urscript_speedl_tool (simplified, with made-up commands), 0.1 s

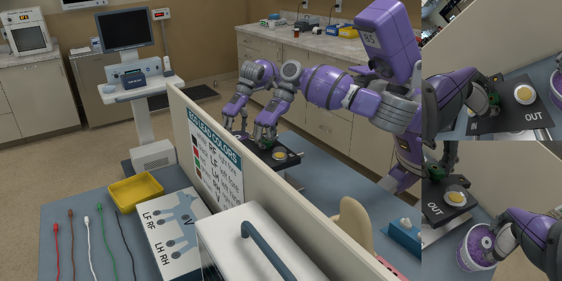R 41 558 1106, 0 100 0, -79 0 -62, 50, tips 15 14 125, 24 79 125, 6 79 125, -10 40 66. L 125 514 932, 0 100 2, 78 -1 63, 28, tips 15 -23 124, 25 -66 126, 5 -66 125, -10 -42 56. Base. Camera 679, -5 47 88, 100 10 0

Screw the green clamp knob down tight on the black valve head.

right: speedl(in_tool([0.000, 0.000, 0.000, 0.00, 0.00, 0.00]), a=5)
right: rq_move(122)
right: set_thumb([0.000, 0.000, 0.000])
right: set_index([0.000, 0.000, 0.000])
right: set_middle([0.000, 0.000, 0.000])
right: set_ring([0.000, 0.000, 0.000])
left: speedl(in_tool([-0.003, 0.003, -0.001, 0.02, -0.02, 2.06]), a=5)
left: rq_move(221)
left: set_thumb([0.000, 0.000, 0.000])
left: set_index([0.000, 0.000, 0.000])
left: set_middle([-0.001, 0.014, -0.005])
left: set_ring([-0.011, -0.018, -0.015])
set_base([0.000, 0.000, 0.00])
